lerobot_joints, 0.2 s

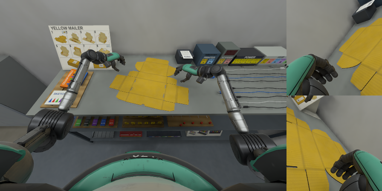R joints 24 28 -4 84 67 -60 -44, 588 -245 910, 26 24 -94, 72 59 35, 45, tips 15 17 124, 21 77 125, 4 77 125, -12 78 122, -28 79 109. L joints 41 20 -17 73 55 -56 -33, 661 157 943, 26 -21 -94, -75 57 -33, 45, tips 15 -17 124, 21 -77 125, 4 -76 125, -12 -77 122, -28 -79 109. Torso joints 313. Base. Head 0 50. Camera 103 0 1360, 59 0 -80, 0 -100 0
{"right_j1.pos": 24.2, "right_j2.pos": 28.2, "right_j3.pos": -4.3, "right_j4.pos": 84.4, "right_j5.pos": 67.0, "right_j6.pos": -59.5, "right_j7.pos": -44.3, "right_grip.pos": 47, "right_thumb_x.pos": 15.1, "right_thumb_y.pos": 16.8, "right_thumb_z.pos": 124.1, "right_index_x.pos": 20.9, "right_index_y.pos": 76.5, "right_index_z.pos": 125.4, "right_middle_x.pos": 4.1, "right_middle_y.pos": 76.9, "right_middle_z.pos": 125.1, "right_ring_x.pos": -12.4, "right_ring_y.pos": 77.5, "right_ring_z.pos": 121.8, "right_little_x.pos": -27.7, "right_little_y.pos": 79.2, "right_little_z.pos": 109.0, "left_j1.pos": 41.3, "left_j2.pos": 19.7, "left_j3.pos": -17.2, "left_j4.pos": 72.7, "left_j5.pos": 54.9, "left_j6.pos": -55.9, "left_j7.pos": -32.5, "left_grip.pos": 47, "left_thumb_x.pos": 14.9, "left_thumb_y.pos": -16.8, "left_thumb_z.pos": 124.1, "left_index_x.pos": 20.9, "left_index_y.pos": -76.8, "left_index_z.pos": 125.3, "left_middle_x.pos": 4.1, "left_middle_y.pos": -76.5, "left_middle_z.pos": 125.3, "left_ring_x.pos": -12.4, "left_ring_y.pos": -77.4, "left_ring_z.pos": 121.7, "left_little_x.pos": -27.6, "left_little_y.pos": -79.1, "left_little_z.pos": 109.0, "t1.pos": 312.9, "forward.pos": 0.0, "left.pos": 0.0, "turn_left.pos": 0.0, "pan.pos": -0.1, "tilt.pos": 50.1}

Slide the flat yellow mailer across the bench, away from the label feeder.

{"right_j1.pos": 24.8, "right_j2.pos": 26.2, "right_j3.pos": -4.9, "right_j4.pos": 78.8, "right_j5.pos": 69.0, "right_j6.pos": -56.6, "right_j7.pos": -50.9, "right_grip.pos": 47, "right_thumb_x.pos": 15.1, "right_thumb_y.pos": 16.8, "right_thumb_z.pos": 124.0, "right_index_x.pos": 20.9, "right_index_y.pos": 75.7, "right_index_z.pos": 125.4, "right_middle_x.pos": 4.1, "right_middle_y.pos": 76.9, "right_middle_z.pos": 125.1, "right_ring_x.pos": -12.4, "right_ring_y.pos": 77.9, "right_ring_z.pos": 121.7, "right_little_x.pos": -27.6, "right_little_y.pos": 79.0, "right_little_z.pos": 109.0, "left_j1.pos": 47.9, "left_j2.pos": 12.5, "left_j3.pos": -18.1, "left_j4.pos": 54.0, "left_j5.pos": 59.4, "left_j6.pos": -47.2, "left_j7.pos": -45.5, "left_grip.pos": 47, "left_thumb_x.pos": 15.0, "left_thumb_y.pos": -16.8, "left_thumb_z.pos": 124.1, "left_index_x.pos": 20.9, "left_index_y.pos": -77.4, "left_index_z.pos": 125.1, "left_middle_x.pos": 4.1, "left_middle_y.pos": -75.7, "left_middle_z.pos": 125.3, "left_ring_x.pos": -12.4, "left_ring_y.pos": -77.8, "left_ring_z.pos": 121.6, "left_little_x.pos": -27.6, "left_little_y.pos": -78.9, "left_little_z.pos": 109.0, "t1.pos": 312.9, "forward.pos": -0.2, "left.pos": 0.0, "turn_left.pos": 0.0, "pan.pos": 0.0, "tilt.pos": 50.0}
